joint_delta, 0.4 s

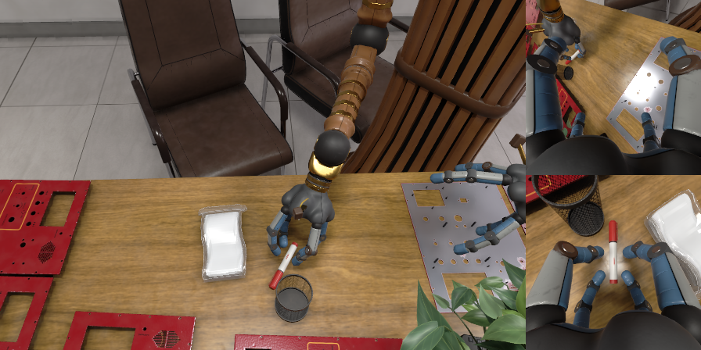R joints 7 -4 -30 96 -9 -55 146, 645 -18 34, 61 14 -78, -36 -82 -44, 54, tips 0 -37 179, 37 0 179, 0 37 179, -37 0 179. L joints 10 -28 21 134 55 -101 12, 355 232 185, 30 -62 -72, -90 -44 0, 195, tips 0 110 179, 110 0 179, 0 -110 179, -110 0 179. Torso joints 494. Camera 988 205 924, -43 -40 -81, -68 73 0

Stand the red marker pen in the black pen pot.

R500500500497501503499499t500501500i499500500m500499500r501500500 Lm500500500
